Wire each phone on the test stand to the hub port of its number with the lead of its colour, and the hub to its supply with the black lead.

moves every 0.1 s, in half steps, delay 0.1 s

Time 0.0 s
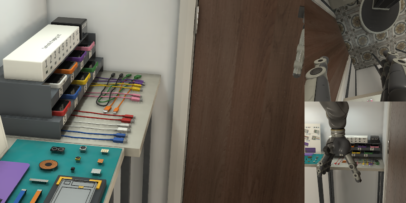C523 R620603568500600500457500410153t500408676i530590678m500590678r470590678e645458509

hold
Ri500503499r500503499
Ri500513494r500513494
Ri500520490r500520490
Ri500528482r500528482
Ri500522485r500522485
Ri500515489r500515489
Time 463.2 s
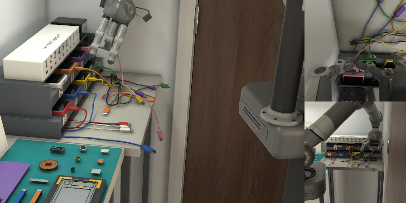C523 R471616627472596503490500400004t500484659i530613666m500512660r470612666e576518587

Ri500508494r500509493
Ri500507494r500507494
hold
hold
R486498504503494498500
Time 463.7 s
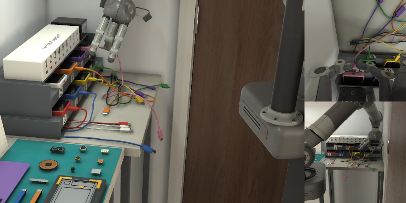C523 R471616627472596503490500400004t500484659i530625656m500512660r470625656e576518587

R475498509506492499500
R475502506
R486502504
R491498501
R493498500501498502500
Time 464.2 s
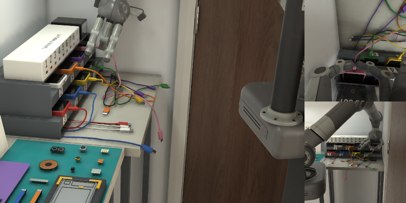C523 R466616629473596504494502400004t500484659i530626656m500512660r470625656e572521587

R496500500501500513500
R500500500502502525500
R502498499502502534500
R502498499504502540500
R502498499503502543500
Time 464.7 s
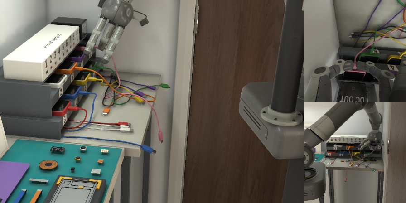C523 R466616628454589506492503400004t500484659i530626656m500512660r470625656e584517590

R501498497503502543500
R499500498503502538500
R499498498502502529500
R499498498502502518500
hold
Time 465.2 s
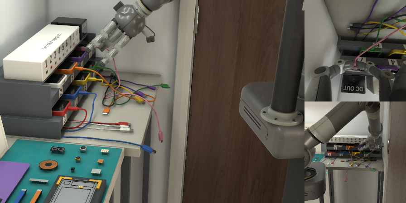C523 R466615628428569510488502401004t500484659i530626656m500512660r470626656e598519596

hold
hold
hold
R494500501t500507496i500499501m500485491r500499501
R491500501i500496504m500491495r500496504
